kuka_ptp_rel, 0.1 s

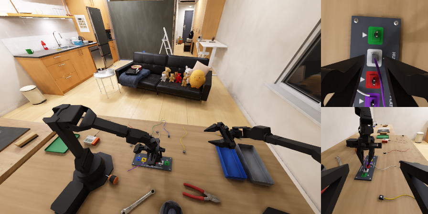R joints 25 14 112 87 79 53, 338 -122 194, -30 94 -15, 95 31 2, 66. L joints 63 5 123 12 33 152, 213 114 43, 4 -34 -94, -99 -14 1, 24. Camera -78 25 681, 75 22 -62, 29 -96 0

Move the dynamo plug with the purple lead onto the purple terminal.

L: PTP_REL {A1 0.00, A2 0.63, A3 0.32, A4 0.52, A5 -0.94, A6 -0.49}
L: GRIP(24.9)
